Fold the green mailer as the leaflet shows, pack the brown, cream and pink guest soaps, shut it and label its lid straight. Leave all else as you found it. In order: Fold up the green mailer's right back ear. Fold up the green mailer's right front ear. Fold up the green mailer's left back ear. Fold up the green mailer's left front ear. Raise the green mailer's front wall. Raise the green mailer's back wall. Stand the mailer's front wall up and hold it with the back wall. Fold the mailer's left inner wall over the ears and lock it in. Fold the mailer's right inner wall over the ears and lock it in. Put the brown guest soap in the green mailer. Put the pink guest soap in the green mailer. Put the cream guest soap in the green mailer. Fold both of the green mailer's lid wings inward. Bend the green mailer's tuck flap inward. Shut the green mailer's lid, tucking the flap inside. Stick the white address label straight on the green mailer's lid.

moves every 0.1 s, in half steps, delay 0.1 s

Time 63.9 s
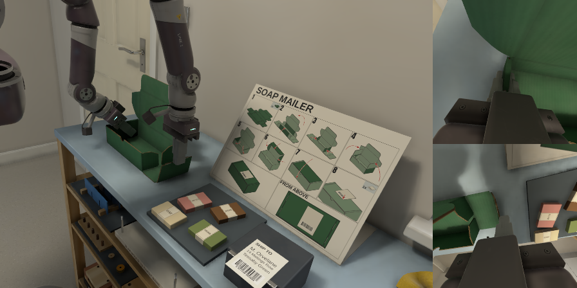C525 R485599433500600500568500427000e463479413 L438609498549573548569501427013e408499469

R522498491519500477500
R528496489523500473500
R530496485523500473500
R532502485523500473500
R532510485525500475500
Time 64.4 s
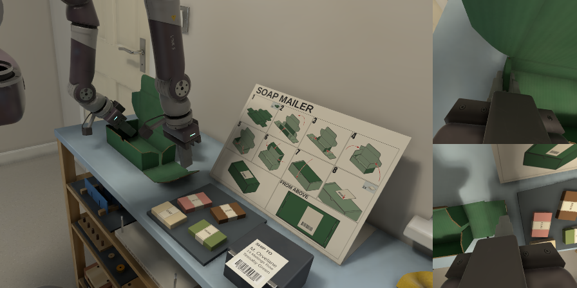C525 R491599431520596517568499427000e463477409 L438609498549573548569501427013e408499469

R530516487525500477500
R526522491527500477500
R520528495529500479500
R516530500531500481500
R510528502534502485500
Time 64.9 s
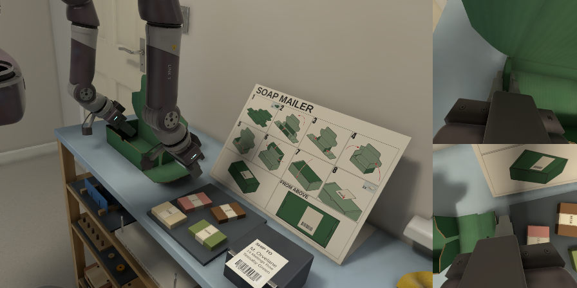C525 R499605429538583541568504427000e469487402 L438609498549573548569501427013e408498469

R506524504534504489500
R502516504528504497500
R496510504522502505500
R492498508516500512500
R486486512514500514500
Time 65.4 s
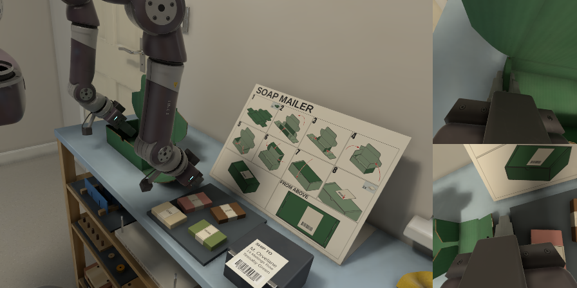C525 R499610430542569559567521428000e474501395 L438609498549573548568501427013e408498469

R482476517516500516500
R483472519518498515500
R483472521519498517500
R481472521518500515500
R479476523514500514500
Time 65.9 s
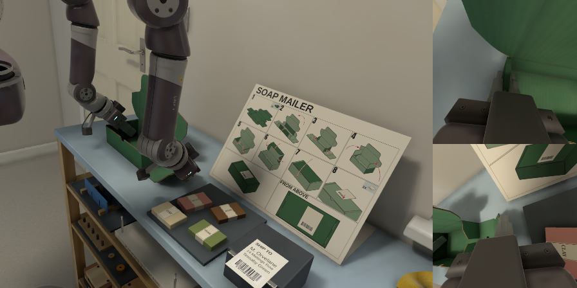C525 R495604435531564570562542434000e475498393 L438609498549573548568501427013e408499469

R477478525510500510500
R475474525506498506500
R473468527504498502520
R475472527
R477480525500500500540
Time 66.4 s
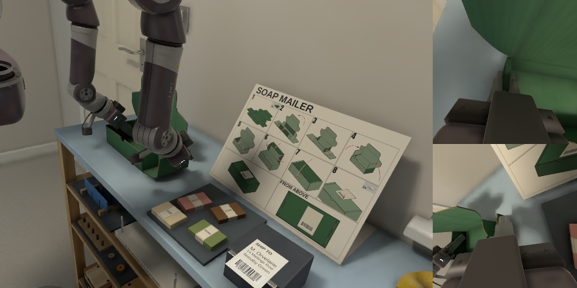C525 R489596441527561574559550437015e473493396 L438609498549573548568501427013e408499469

R477488525500500500525
R477494525500500500520
R473500529
R467506533
R463510537
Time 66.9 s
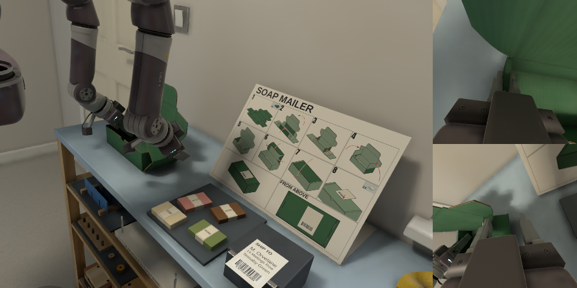C525 R483595448528561574559550436060e467490404 L438609498549573548569501427013e408498469

R461512537500498500491
R463516537498498496500
R465518533492500494495
R477518527488500490500
R488514514482500485491
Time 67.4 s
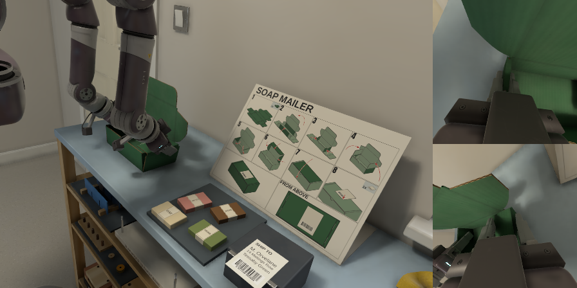C525 R474599457530563572561546435046e458493415 L438609498549573548569501428013e408498469

R496516504479500481500
R500518500477500479492
R502520498477500479500
R500522500479500481493
R502520498479500483500
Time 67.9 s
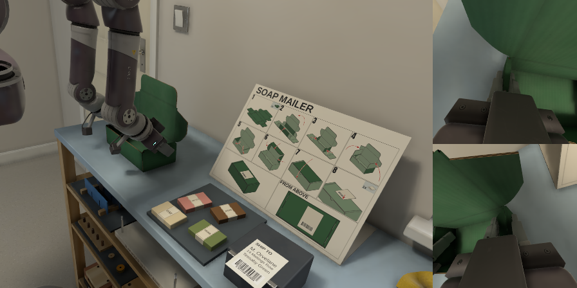C525 R473603458543569559567520428025e449494423 L438609498549573548569501428013e408498469

R502522498482500487497
R502520496486500488500
R502520496488500492500
R504516496492500494500
R502512496494500496496
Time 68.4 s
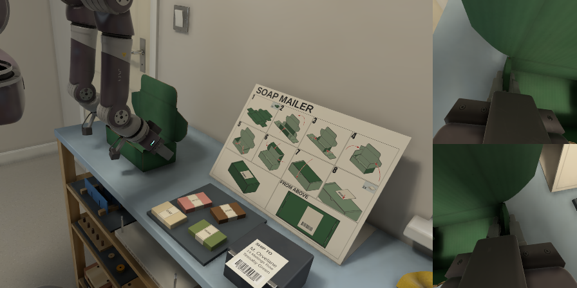C525 R474607458551570550568502427022e444497427 L438609498549573548569501428013e408498469

R504510496496500496500
R504512496496500496500
R504514496496502496500
R502514496496502496490
R502514496498500498490
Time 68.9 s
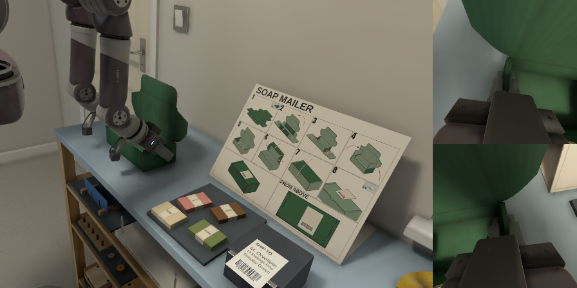C525 R474608457553571547568498427018e443498428 L438609498549573548569501428013e408499469

R502512498500500498491
R500512500500500496492
R500512500500500496492
R500512500500500496492
R500512500498500496493
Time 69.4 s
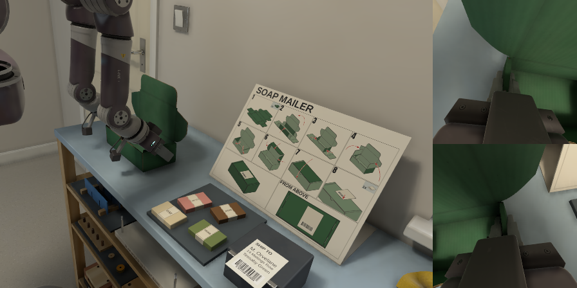C525 R474608457552571547569498427014e443498428 L438609498549573548569501428013e408499469

hold
hold
hold
hold
hold
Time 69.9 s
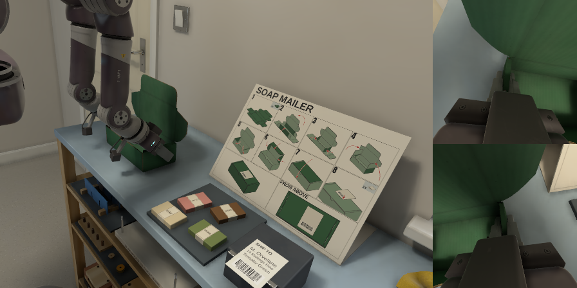C525 R475608457552571547569498427014e443498428 L438609498549573548569501428013e408499469

hold
hold
hold
hold
hold
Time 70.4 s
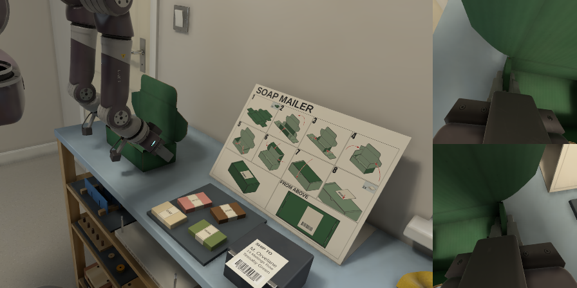C525 R475609457552572547569498427013e443498428 L438609498549573548569501428013e408499469

hold
hold
hold
hold
hold
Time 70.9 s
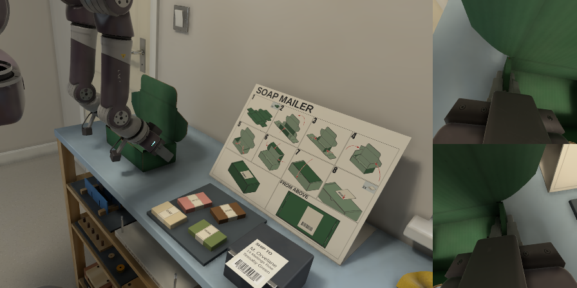C525 R475609457552572547569497427013e443498428 L438609498549573548569501428013e408499469

hold
hold
R498508502500502496510
R498506502500502496506
R500504502
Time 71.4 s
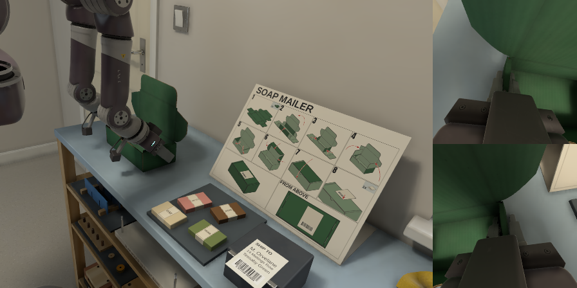C525 R474609457552572546569497427023e443498428 L438609498549573548569501428013e408499469

hold
hold
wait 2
R502500500502500498481
hold
R502502500
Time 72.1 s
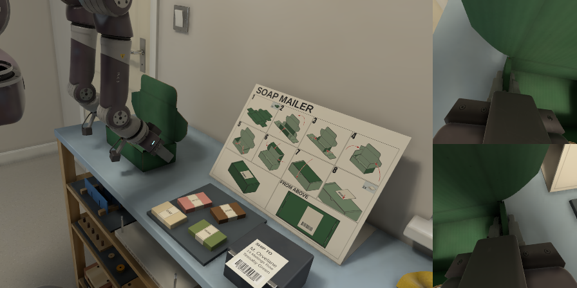C525 R474609457552572546569497427019e443499428 L438609498549573548569501428013e408499469

hold
hold
hold
R500506502500502494507
R500510500
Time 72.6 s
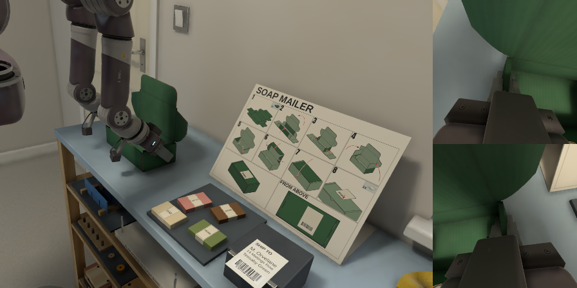C525 R474609457552572547569498428013e443498428 L438609498549573548569501428013e408499469

R500514500
R500518500500502496507
R500520500502502498507
R500520502502500496510
R500520502
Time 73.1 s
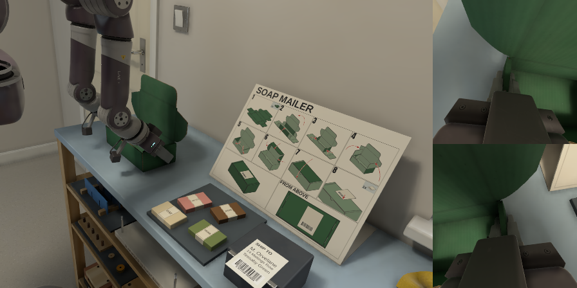C525 R474610457552572546569497427024e443499428 L438609498549573548569501428013e408499469

R502518502
hold
R502518502
R502518502506502494497
hold
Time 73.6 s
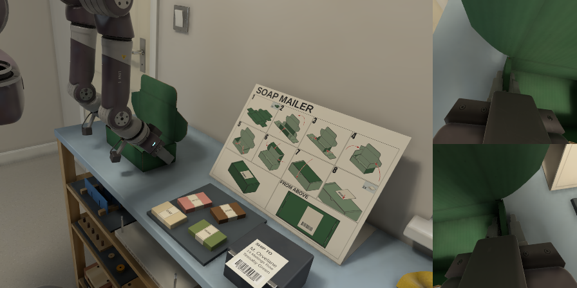C525 R474610457551573545569497428025e444499428 L438609498549573548569501428013e408499469

R504516502506502492497
hold
hold
R500506500504502496507 L502502500502500498513
R496490496500500500500 L502496498500500500500
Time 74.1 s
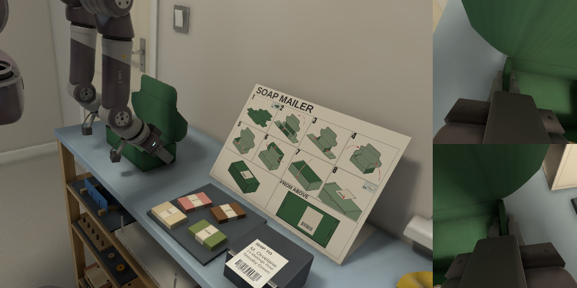C525 R474610457550574545569497428019e444499428 L438609498549573548569501428013e408499469

R484454484
R473420469 L500492498
R480416447500504502500 L488474490
R496430434494506508500 L484458484
R505460454 L490468488
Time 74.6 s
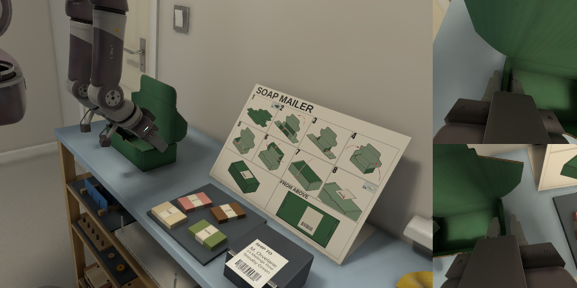C525 R470595449549576543569497427026e441484425 L437605497549573548569501427026e408496468

Re506486484
R506498492498502502540e501496482 L498496500498500502500
R523492461492506512500e523476457 L490478494490500508500
R544484427489510520500 L482456489482500517500
R564490414485512524500 L476446493479500523500
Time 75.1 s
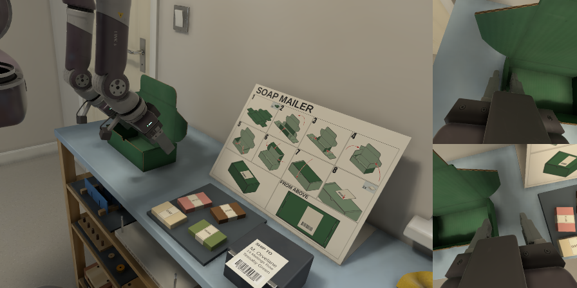C525 R474591440544581538566499425066e445476416 L435599495546577544569501427026e406488468

R578500420483514525500 L470450501477500525500
R586504425475516525500 L468454517477500527500
R584504430469518523500 L467462529477498525500
R574502440479514523500 L467468533477500521500
R566502446493510520500 L469472533479500519500
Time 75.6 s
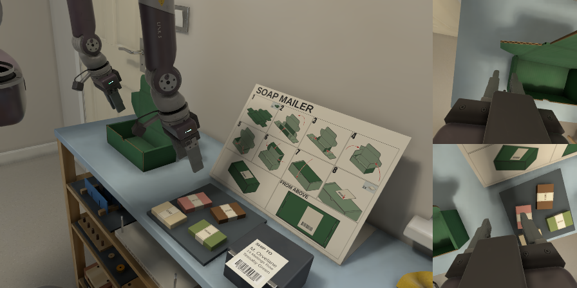C525 R495591419527595514555497417066e462469401 L427587499527593526569500427026e398468472

R566504442497508520500 L469472531479500519500
R574506432495510522500 L467468533477500521500
R576520430491510524500 L465466537477500525500
R570544438483512525500 L463468539479500529500
R549550457483510519500 L471474533483500523500
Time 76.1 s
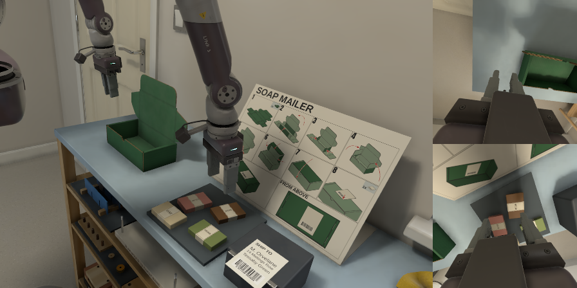C525 R513593405509599508549503413066e474476388 L419580507511599508568498427026e390462479

R523530477490506508500 L483486519490500512500
hold
R496498498 L494498498
hold
hold
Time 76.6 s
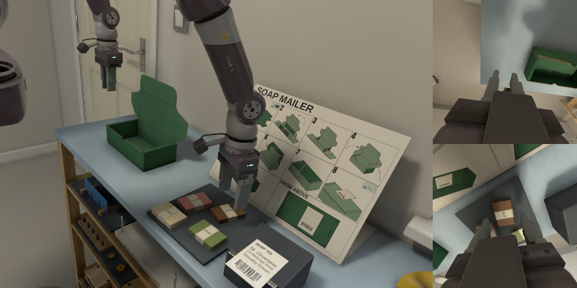C525 R520600399500600500544500410066e481486387 L415576511500600500568500427026e389462481

hold
hold
hold
L494498498
hold
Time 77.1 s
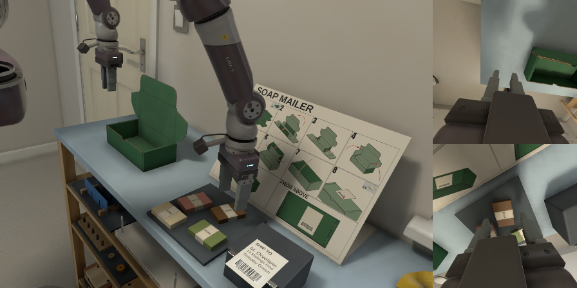C525 R520600399501600500544500410066e481486387 L416576511500600500568500427026e389462481

hold
hold
R494524496498498502494
R490548494
R492550496500498500500
R496538498
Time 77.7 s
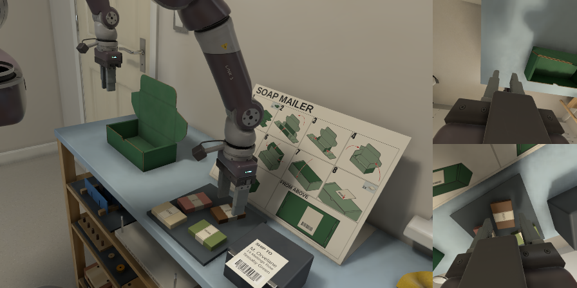C525 R519606398499600499545500411060e482491387 L415576511500600500568500427026e389462481

R496522498
R498510500
R496504502
R496500504
R496496504
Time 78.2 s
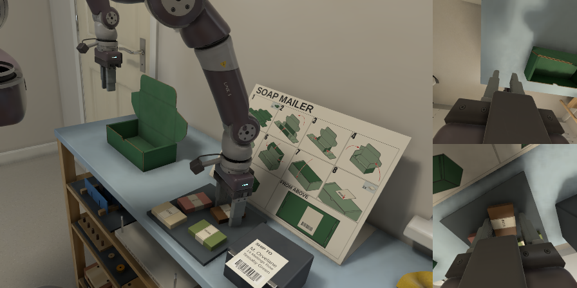C525 R518612398500600500546500411060e482496387 L415576511500600500568500427026e389462481

hold
R498498500
R498498498500500500483
hold
R498498500
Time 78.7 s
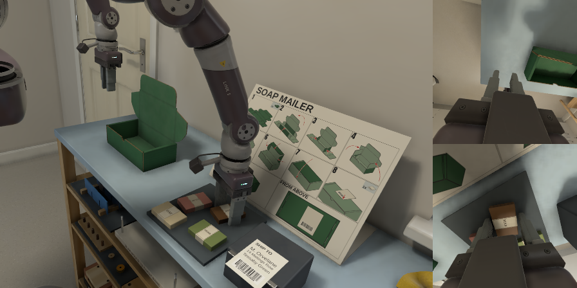C525 R518612399500600500546500411055e482496388 L415576511500600500568500427026e389462481

hold
R498496500
R498486500500500500494
R498470500
R496436500500498500500
R488410506500496500500
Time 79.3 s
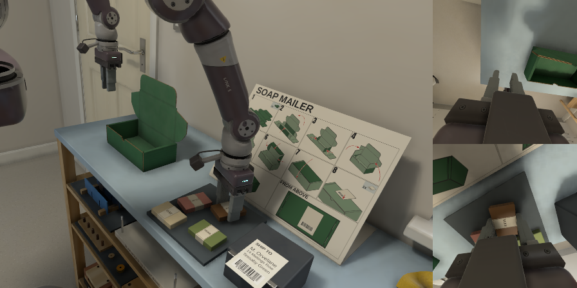C525 R518609399500600500546500411047e482493388 L415576511500600500568500427026e389462481

R463422529500494500500 L496498500
R437448552500492502500
R422470566500492502500
R418482570500492502500
R414488571500492502500
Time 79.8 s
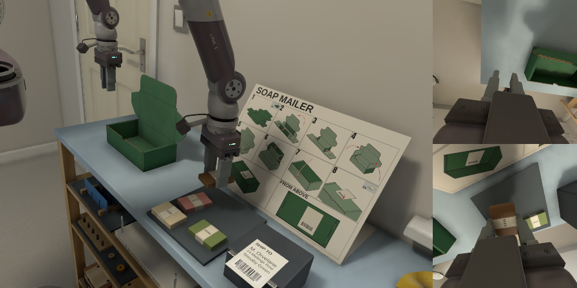C525 R507593408500600500551499414047e473476393 L415576511500600500568500427026e389462481

R414488573502490500500
R414488573502490502500
R414488573500492502500
R414488573500492502500
R418490574502490502500
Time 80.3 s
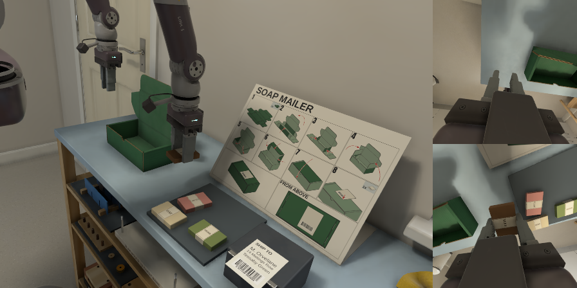C525 R485590428500600499557499418047e460471407 L415576511500600500568500427026e389462481

R424494578502492502500
R428498584502492502500
R432500586500490502500
R435500588502492500500
R435502590502492500500
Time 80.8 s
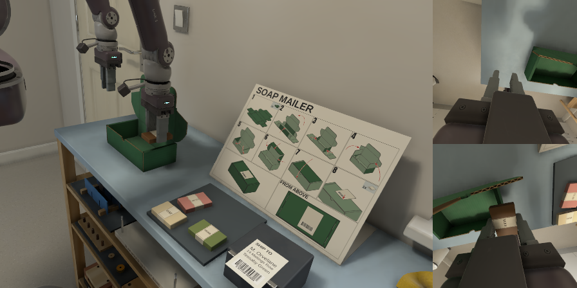C525 R465589450500600499564499423047e446471420 L415576511500600500568500427026e389462481

R435502590502492502500
R435500588502494502500
R435502588502496502500
R436514582
R440524574502498500500
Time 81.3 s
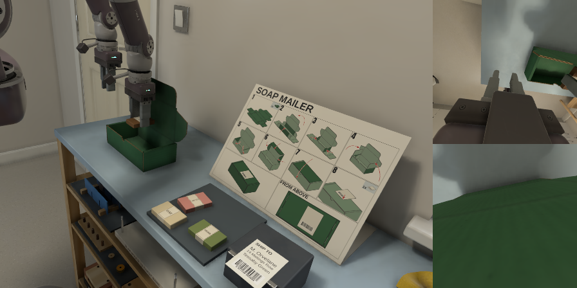C525 R448590474500600499568499427047e434478432 L415576511500600500568500427026e389462481

R461518545
R484508516
R496500500
hold
hold
